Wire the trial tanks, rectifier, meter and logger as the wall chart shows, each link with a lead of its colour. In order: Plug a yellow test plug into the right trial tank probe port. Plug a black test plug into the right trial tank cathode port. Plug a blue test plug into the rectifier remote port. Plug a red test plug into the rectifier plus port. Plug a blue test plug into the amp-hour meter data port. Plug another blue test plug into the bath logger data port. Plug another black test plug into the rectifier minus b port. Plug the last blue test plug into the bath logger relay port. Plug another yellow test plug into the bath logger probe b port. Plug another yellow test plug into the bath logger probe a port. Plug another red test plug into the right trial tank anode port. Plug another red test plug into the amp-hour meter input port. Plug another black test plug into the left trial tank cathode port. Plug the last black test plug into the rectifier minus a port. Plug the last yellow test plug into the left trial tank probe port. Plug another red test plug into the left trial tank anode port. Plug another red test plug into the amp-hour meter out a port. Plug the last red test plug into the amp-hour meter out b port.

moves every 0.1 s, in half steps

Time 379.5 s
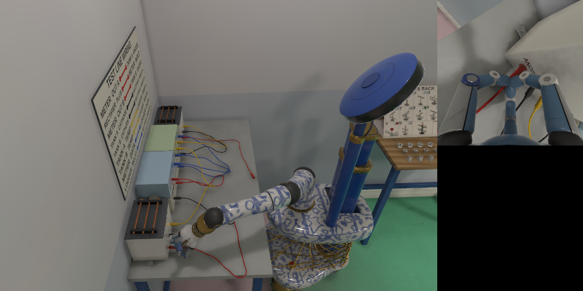C539 R450778433438578505468468589000t500491633i505503630m492506634e564736462

R480502502
hold
hold
hold
R480504502
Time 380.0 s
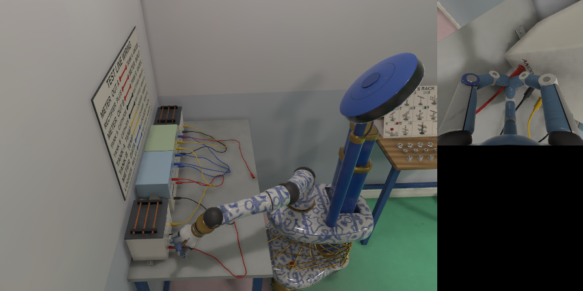C539 R450777433438578505468468589000t500491633i505503630m491505633e563737463

R476504503
R474504504
R478502503
R498502501
